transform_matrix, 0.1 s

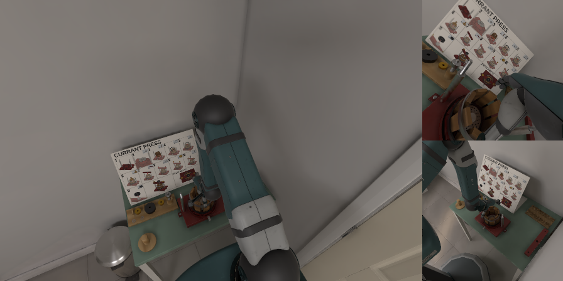R 487 5 145, 3 0 -100, 100 -2 3, 96, tips 15 -26 115, 21 119 116, 4 119 117. Base. Camera 14 142 1014, 64 -26 -72, -38 -93 0
matrix: 0.023 0.999 0.029 0.487 1.000 -0.023 0.000 0.005 0.001 0.029 -1.000 0.145; gripper: 0.096; thumb: 0.015 -0.026 0.115; index: 0.021 0.119 0.116; middle: 0.004 0.119 0.117
base: 0.000 0.000 0.000

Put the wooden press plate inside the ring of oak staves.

matrix: -0.086 0.996 0.037 0.475 0.996 0.086 0.001 0.050 -0.002 0.037 -0.999 0.157; thumb: 0.015 -0.018 0.120; index: 0.021 0.110 0.122; middle: 0.004 0.111 0.122
